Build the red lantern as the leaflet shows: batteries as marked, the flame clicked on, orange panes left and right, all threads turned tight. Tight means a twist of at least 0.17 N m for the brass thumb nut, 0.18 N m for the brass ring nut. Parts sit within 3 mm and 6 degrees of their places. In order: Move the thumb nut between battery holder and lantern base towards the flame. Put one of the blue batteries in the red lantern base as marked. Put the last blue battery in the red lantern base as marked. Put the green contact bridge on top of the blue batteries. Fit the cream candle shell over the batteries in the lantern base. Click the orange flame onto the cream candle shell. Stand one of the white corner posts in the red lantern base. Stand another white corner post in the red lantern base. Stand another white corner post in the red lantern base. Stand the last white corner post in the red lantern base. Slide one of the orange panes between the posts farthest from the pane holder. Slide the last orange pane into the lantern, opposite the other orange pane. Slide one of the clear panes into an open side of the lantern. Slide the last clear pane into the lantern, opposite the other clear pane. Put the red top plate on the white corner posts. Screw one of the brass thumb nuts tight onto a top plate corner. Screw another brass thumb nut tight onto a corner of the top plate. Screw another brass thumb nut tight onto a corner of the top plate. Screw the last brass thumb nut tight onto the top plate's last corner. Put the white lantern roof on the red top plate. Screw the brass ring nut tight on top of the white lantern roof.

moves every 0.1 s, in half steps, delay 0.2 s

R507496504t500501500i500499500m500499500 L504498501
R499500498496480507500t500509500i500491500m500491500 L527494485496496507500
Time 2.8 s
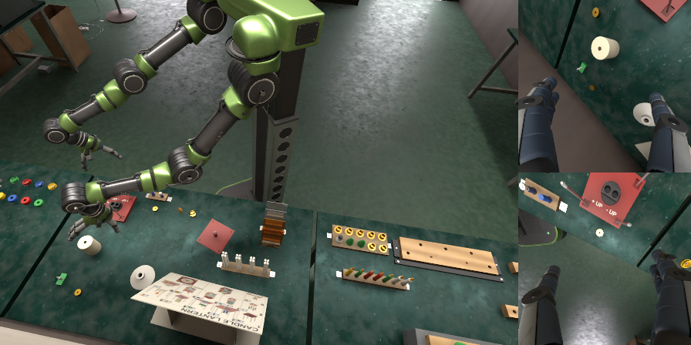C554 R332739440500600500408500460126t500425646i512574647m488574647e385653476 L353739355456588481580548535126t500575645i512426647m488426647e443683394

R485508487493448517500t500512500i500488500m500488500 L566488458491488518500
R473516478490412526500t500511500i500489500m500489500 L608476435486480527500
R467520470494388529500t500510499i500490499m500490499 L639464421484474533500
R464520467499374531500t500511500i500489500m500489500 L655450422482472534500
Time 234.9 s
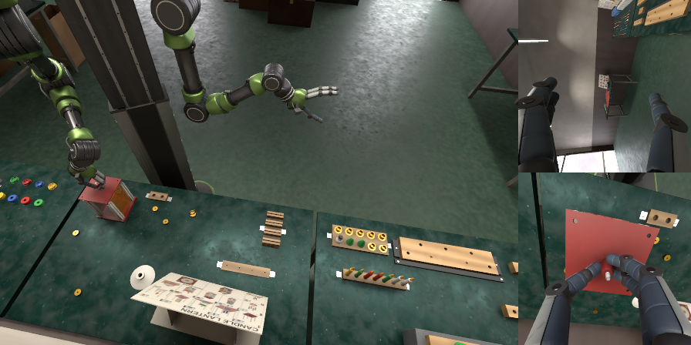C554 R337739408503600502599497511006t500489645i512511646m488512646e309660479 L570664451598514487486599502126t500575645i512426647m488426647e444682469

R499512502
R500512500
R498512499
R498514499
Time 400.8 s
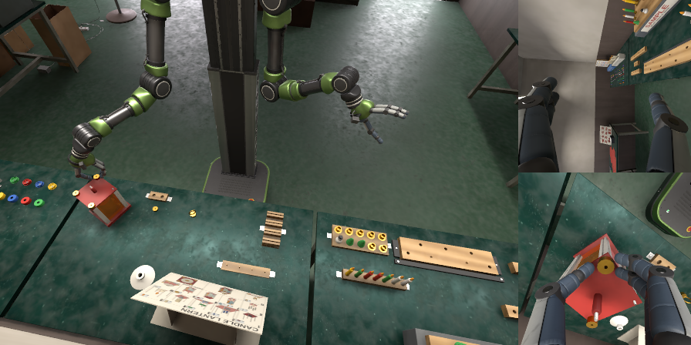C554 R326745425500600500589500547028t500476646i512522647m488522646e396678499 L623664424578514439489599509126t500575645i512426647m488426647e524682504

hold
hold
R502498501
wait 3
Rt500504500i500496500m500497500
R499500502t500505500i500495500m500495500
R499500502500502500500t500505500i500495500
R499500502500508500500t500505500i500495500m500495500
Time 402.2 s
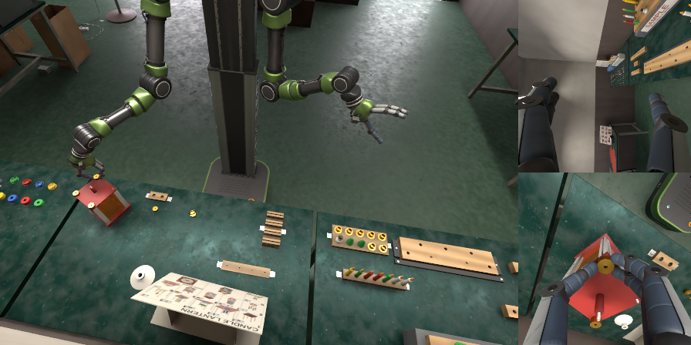C554 R326745425500600500593500537017t500482646i512517647m488517647e396678499 L623664424578514439489599509126t500575645i512426647m488426647e524682504

R499498504501628502500t500510496i500494498m500496498
R499498504501630502500i500495498m500495498
R501496504501632502500m500494498
R501496504502632501500t500509497i500495498
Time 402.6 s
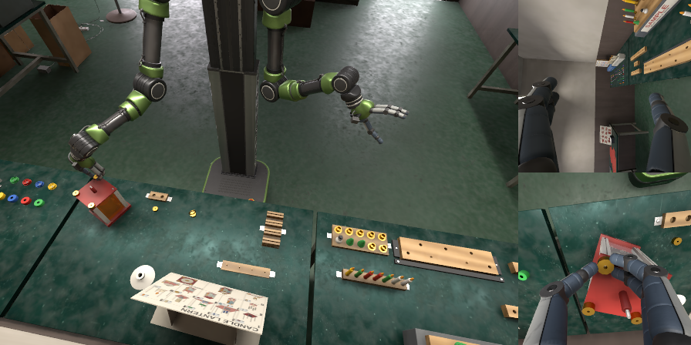C554 R326745425501600500596499473016t500482645i512516646m488516646e392675491 L623664424578514439489599509126t500575645i512426647m488426647e524682504

R501496504502632501500
R501496504502632501500
R503496505502630501500
R503496505502630501500
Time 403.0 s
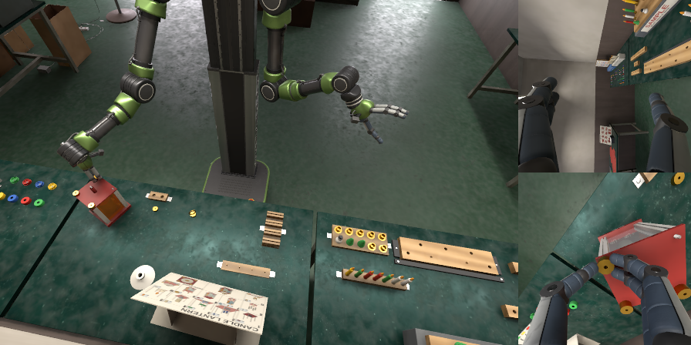C554 R326746425500600499554499416016t500483645i512516646m488516646e385668481 L623664424578514439489599509126t500575645i512426647m488426647e524682504

R503496503502630499500
R503496503501632498500
R503496503501632498500
R503496503501632498500
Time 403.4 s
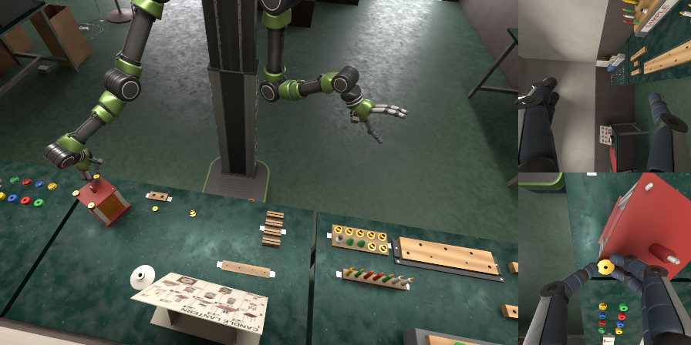C554 R326746425499600499487499401016t500483645i512516646m488516646e376659472 L623664424578514439489599509126t500575645i512426647m488426647e524682504

R503496503501630498500
R504496501501630498500
R504496501501632498500
R504496501501632498500
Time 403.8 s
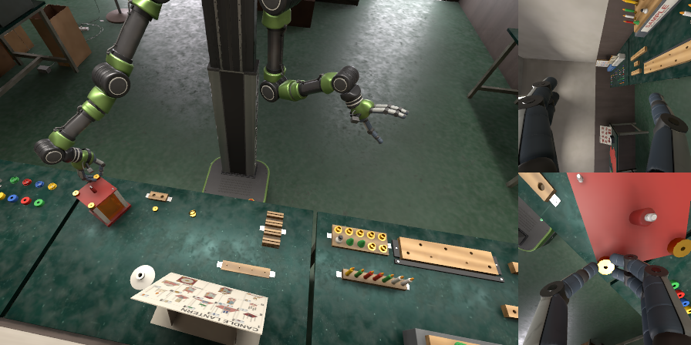C554 R327746425499600500425499434016t500483645i512516646m488516646e368654471 L623664424578514439489599509126t500575645i512426647m488426647e524682504

R502496501498632499500
R502496501498632499500
R502496501498632499500
R502496501498630499500
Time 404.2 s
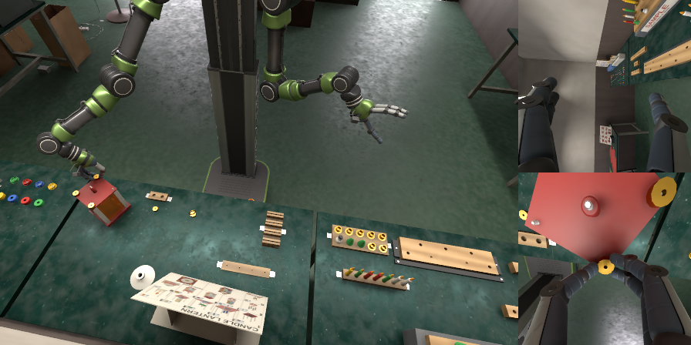C554 R327746425499600501400499500016t500483645i512516646m488516646e369659479 L623664425578514439489599509126t500575645i512426647m488426647e524682504

R502496501498630499500
R500496500498630499500
R500496500496632499500
R500496500496632499500
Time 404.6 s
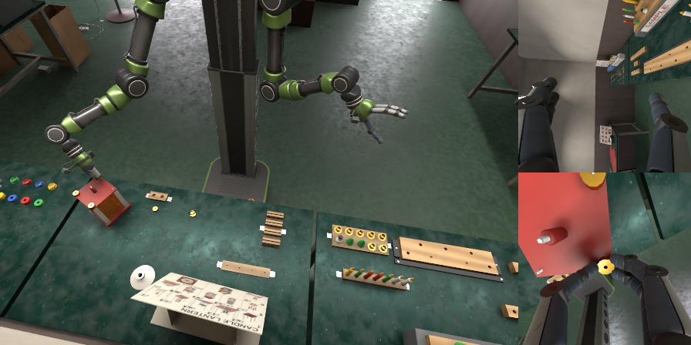C554 R327746425499600501419498558016t500483645i512516646m488516646e377669489 L623664424578514439489599509126t500575645i512426647m488426647e524682504

R499496502498632501500
R499496502498624501500
R500496500498590501500
R500496500496552501500
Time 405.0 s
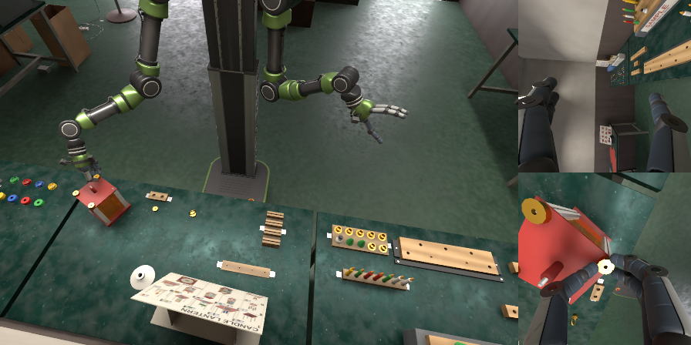C554 R327745425500600501486499599016t500483645i512516646m488516646e386675497 L623664424578514439489599509126t500575645i512426647m488426647e524682504

R499496502498522501500
hold
hold
hold
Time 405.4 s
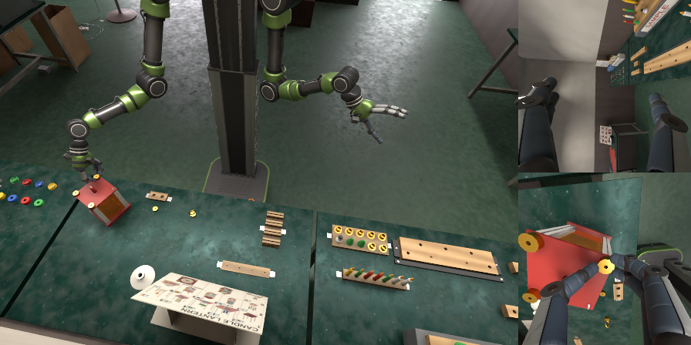C554 R326745424500600500517500599016t500483645i512516646m488516646e391677500 L623664424578514439489599509126t500575645i512426647m488426647e524682504

R501498502t500506498i500496499m500495498
R501496502500492500500t500502500i500499500m500498500
R501496504500454500500t500499500i500501500m500501500
R503496505500410500500t500498500i500502500m500502500
R503496503500376500500t500497500i500503500m500504500
